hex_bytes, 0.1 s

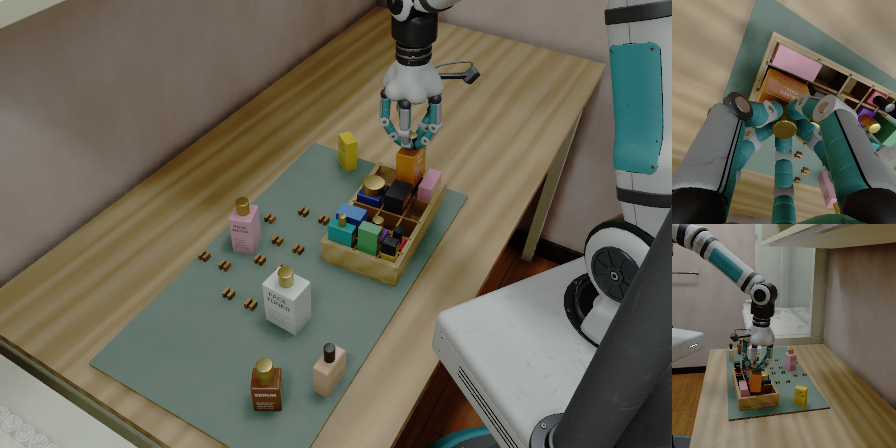R 142 628 894, 6 99 -9, -83 0 -56, 16, tips 0 -16 145, 16 -5 146, 9 14 146, -10 13 146, -15 -5 146. Base. Camera 1545, 1 69 73, 100 -1 0

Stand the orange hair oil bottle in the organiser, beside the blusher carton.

8118028247DD8097DEE9D800800800800800800800800800800800800800800800800800800
